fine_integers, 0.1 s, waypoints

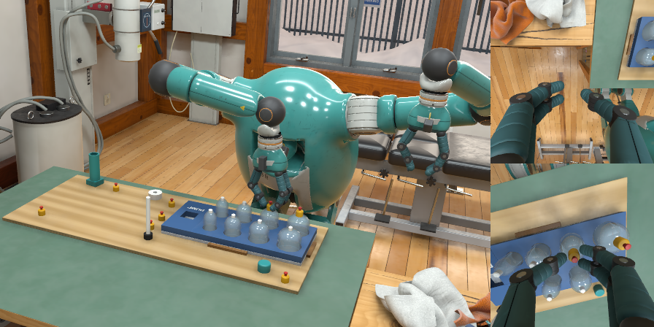R 431 81 94, 1 7 -100, 13 99 7, 17, tips 0 -17 144, 12 19 146, -12 16 146. L 372 418 243, 1 0 -100, 0 -100 0, 24, tips 0 21 146, 12 -20 147, -12 -20 147. Base. Camera 1638 483 690, -87 -34 -36, -39 92 6
43111,8102,9443,2025,31277,1115,1686,0,-1663,14397,1152,1870,14602,-1151,1598,14579,37201,41849,24323,-31381,-8,-122,2433,0,2141,14572,1151,-2001,14690,-1152,-2002,14690,0,0,0

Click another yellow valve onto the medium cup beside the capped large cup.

43123,8128,9559,2018,31240,1053,2427,0,-2050,14544,1152,2068,14704,-1152,2081,14619,37147,41780,24308,-31423,-18,-2,2495,0,2126,14583,1151,-2037,14700,-1152,-2038,14700,-12,4,-1
